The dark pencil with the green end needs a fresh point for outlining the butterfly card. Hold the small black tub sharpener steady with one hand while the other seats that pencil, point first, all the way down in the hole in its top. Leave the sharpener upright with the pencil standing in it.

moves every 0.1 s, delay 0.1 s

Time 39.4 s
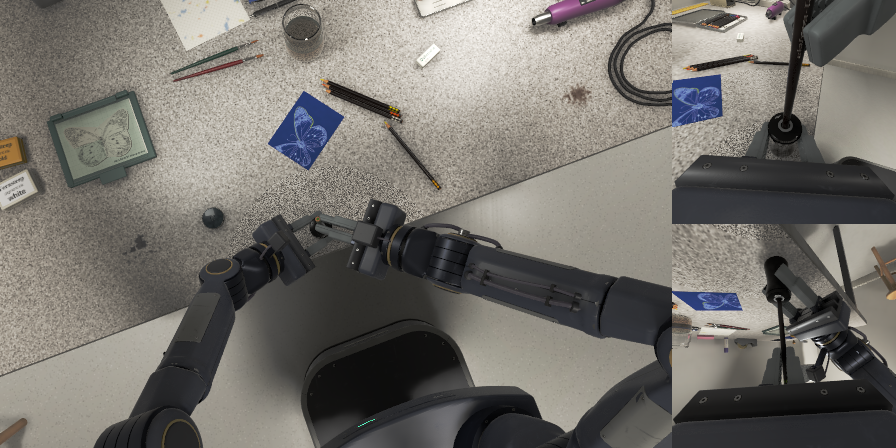C584 R496715271418550529465499406007e595631233 L498744273569556546556500417037e451648201

R500501499
hold
hold
R500500499499500500519
hold
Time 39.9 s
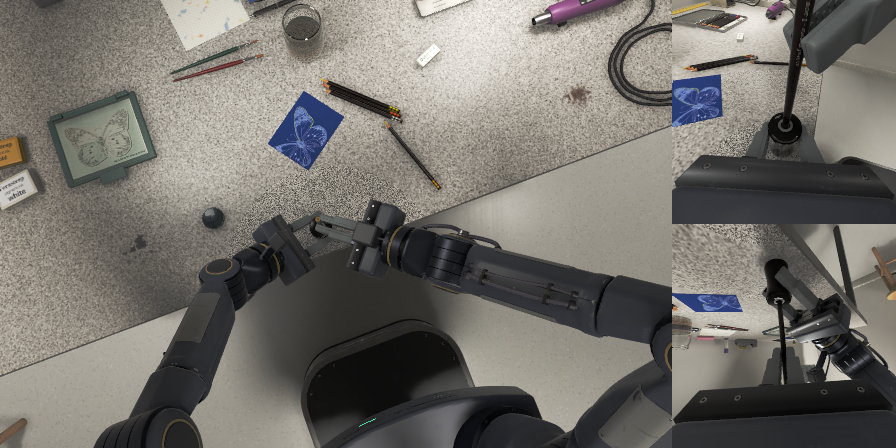C584 R496716271418550530465499406007e595631234 L498744273569556546556500417037e451648201

hold
hold
hold
hold
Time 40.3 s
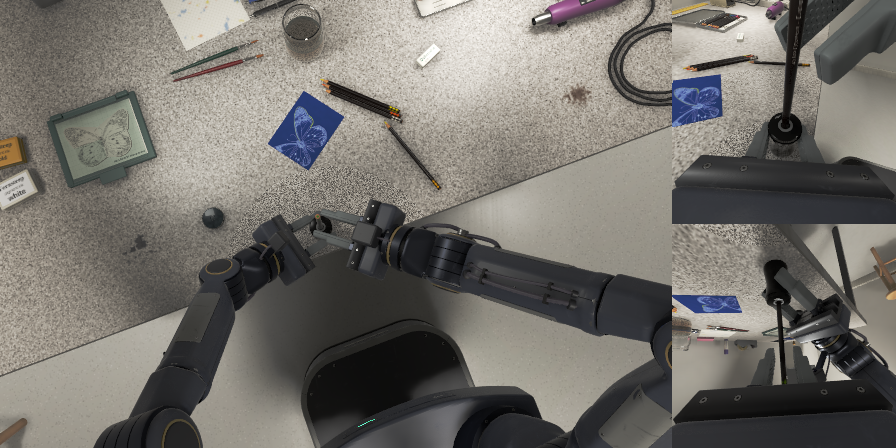C584 R495716271418550529465498406026e595631234 L498744273569556546556500417037e451648201

R503497498 L500500499500500501531
R507495497
R515491496
R524486495
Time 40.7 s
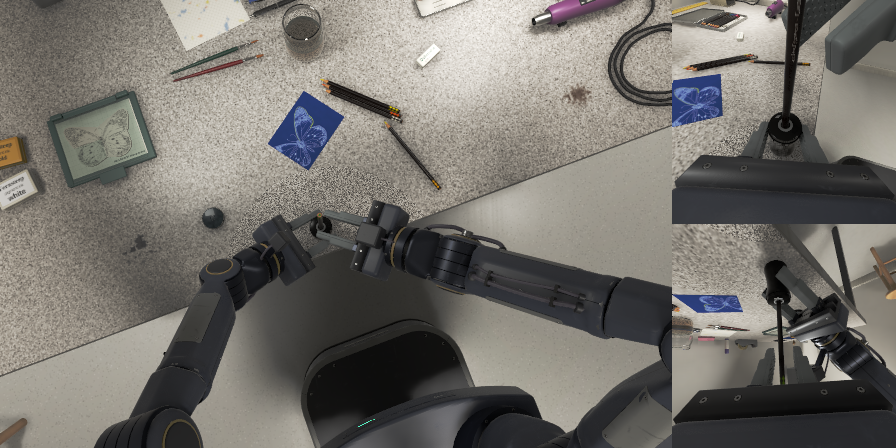C584 R499714271418550529465498406026e599630232 L498745273569556546556500417058e451648201

R530482497e537497486
R529484500e534499485
R529484503501500500500e527496482
R529485505e516490477 L499497498
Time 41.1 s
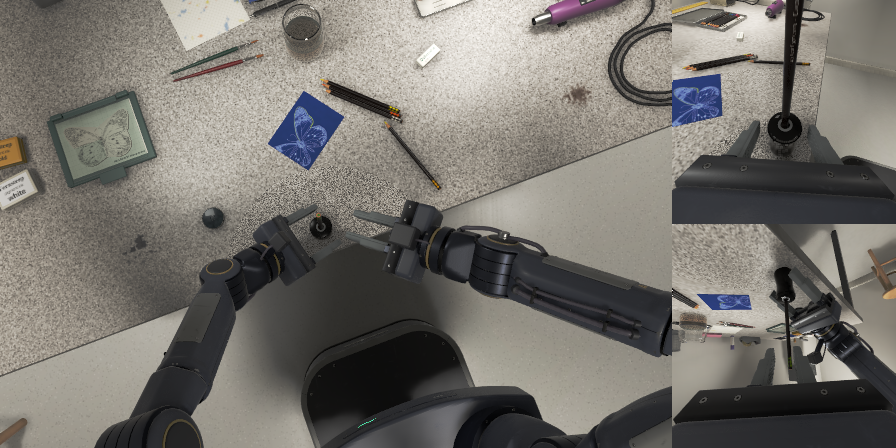C584 R510708270419550529465498406026e611629227 L498745273569556546556500417068e451648201

R529486507e506486475 L495494496
R524489506e501489480 L486488490
R514493504e500494489 L478480484
R507496502e500498496 L472470480
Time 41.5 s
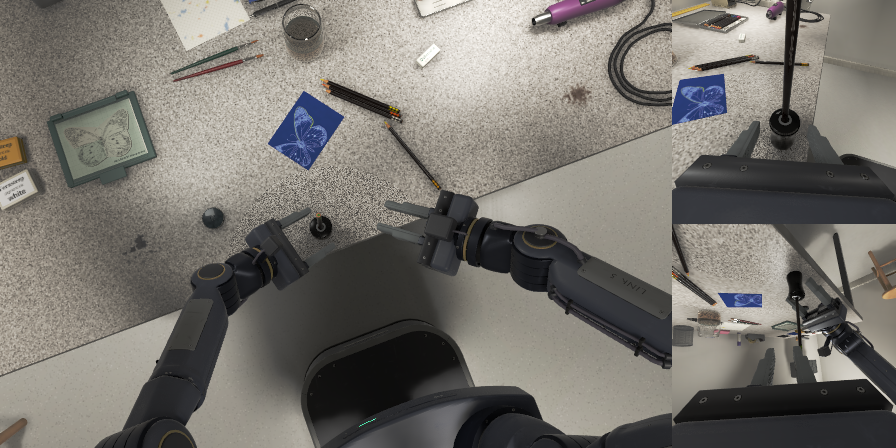C584 R521702273418550530465499406026e615624217 L494741271569556546556500417068e450645198

L470466478
L474468482
R500500499 L483476487
L492486493
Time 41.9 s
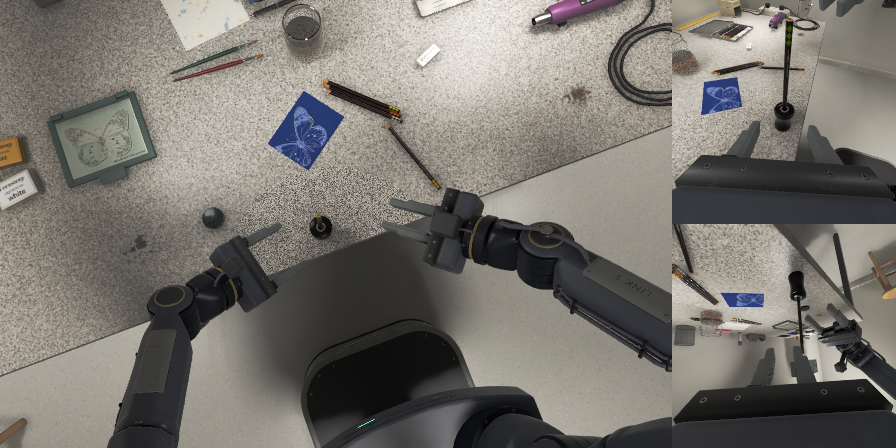C584 R522702274418550530465499406026e615623215 L482728263568556547556501417068e449635187

hold
hold
hold
hold
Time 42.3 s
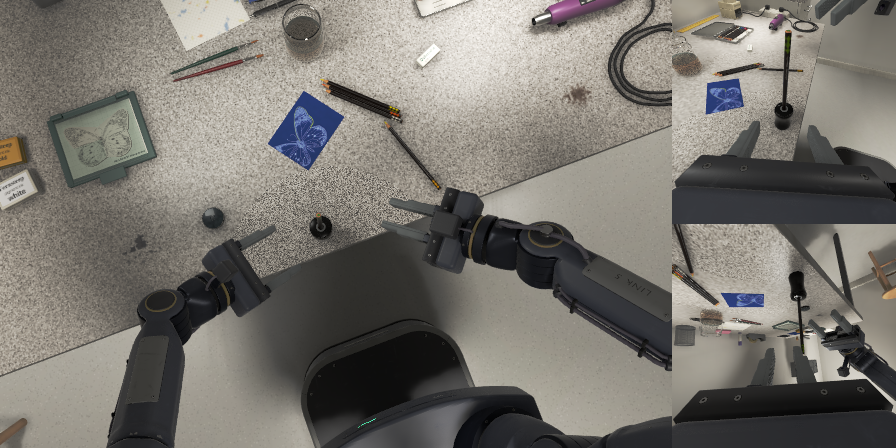C584 R522702274418550530465499406026e615623215 L481726262569556546556500417068e450633184

hold
hold
hold
hold
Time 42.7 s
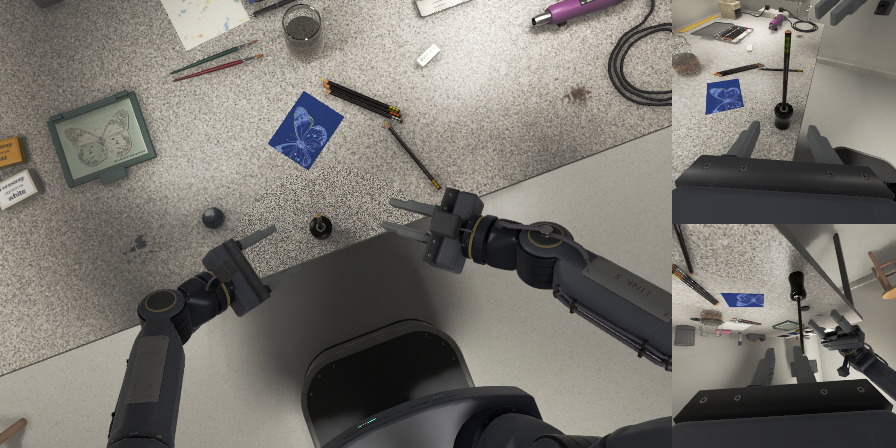C584 R522702274418550530465499406026e615623215 L481726262569556546556500417068e450633184

hold
hold
hold
hold
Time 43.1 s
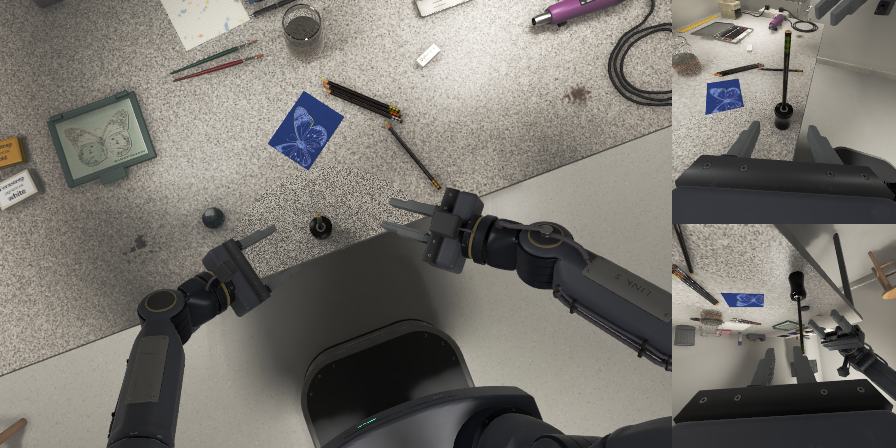C584 R522702274418550530465499406026e615623215 L481726262569556546556500417068e450633184

done
